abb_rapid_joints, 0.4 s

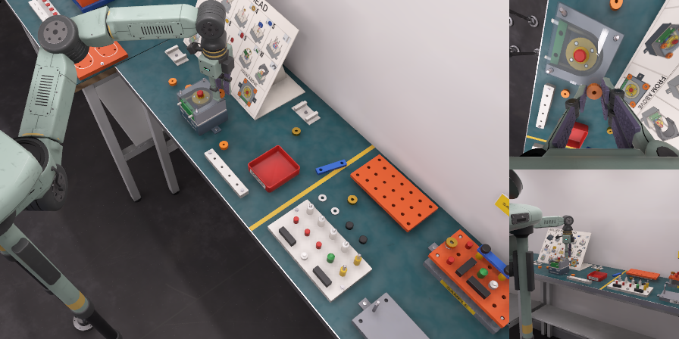R joints -34 114 87 89 66 93 -151, 744 -129 124, 0 0 -100, 100 7 0, 23. Torso joints 569. Base. Camera 44 -779 1144, 44 34 -83, 58 -81 -3
MoveAbsJ [-33.6,113.7,86.8,88.7,66.2,93.4,-150.8], vmax, fine, tool0;
g_MoveTo 23.3;
Set_torso [569.0];
Set_base [0.0,0.0,0.0];

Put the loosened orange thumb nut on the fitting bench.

MoveAbsJ [-31.8,114.8,83.7,86.7,65.3,97.0,-138.4], vmax, fine, tool0;
g_MoveTo 21.5;
